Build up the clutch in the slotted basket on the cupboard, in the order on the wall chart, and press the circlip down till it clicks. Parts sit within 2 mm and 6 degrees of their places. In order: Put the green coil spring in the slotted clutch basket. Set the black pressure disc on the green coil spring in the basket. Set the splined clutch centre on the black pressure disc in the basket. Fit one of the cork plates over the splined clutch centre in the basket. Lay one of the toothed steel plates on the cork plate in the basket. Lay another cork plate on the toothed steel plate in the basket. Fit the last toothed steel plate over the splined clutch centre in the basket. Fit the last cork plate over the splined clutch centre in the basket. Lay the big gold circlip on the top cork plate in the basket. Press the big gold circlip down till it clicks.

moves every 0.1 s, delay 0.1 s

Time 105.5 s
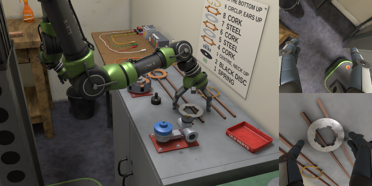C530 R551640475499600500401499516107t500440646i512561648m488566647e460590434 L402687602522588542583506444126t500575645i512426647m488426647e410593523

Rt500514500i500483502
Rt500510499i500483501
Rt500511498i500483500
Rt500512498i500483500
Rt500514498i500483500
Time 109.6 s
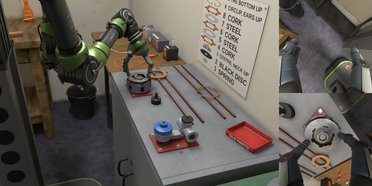C530 R498626520499600500406500535086t500450646i512539649m488566647e450589448 L402687602522588542583506444126t500575645i512426647m488426647e410593523

R499504499
R499503498
hold
hold
R500500499
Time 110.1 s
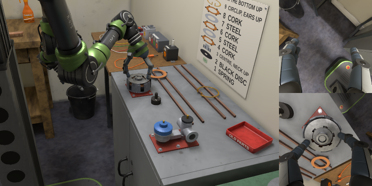C530 R498628520499600500406500535086t500450646i512539649m488566647e450589448 L402687602522588542583506444126t500575645i512426647m488426647e410593523

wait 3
R500500498
R500501498
R500503498
R499504499
R499505499
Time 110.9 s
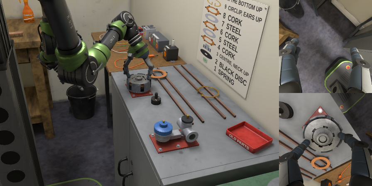C530 R498629520499600500406500535086t500450646i512539649m488566647e450589448 L402687602522588542583506444126t500575645i512426647m488426647e410593523

R499504499
R499503498
hold
R499501499
hold
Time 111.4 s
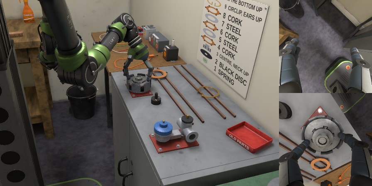C530 R498630520499600500406500535086t500450646i512539649m488566647e450589448 L402687602522588542583506444126t500575645i512426647m488426647e410593523

hold
hold
Rt500489501i500515500m500503500
Rt500488500i500517499
Rt500487500
Rt500484498i500517498
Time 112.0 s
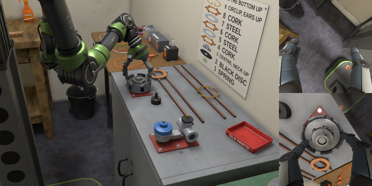C530 R497630521499600500406500535100t500443647i512552649m488569647e450589448 L402687602522588542583506444126t500575645i512426647m488426647e410593523

R501500498t500483496i500513498
Rt500484496i500507500
Rt500491498i500505500
Rt500501501i500504500
Rt500506502i500503499
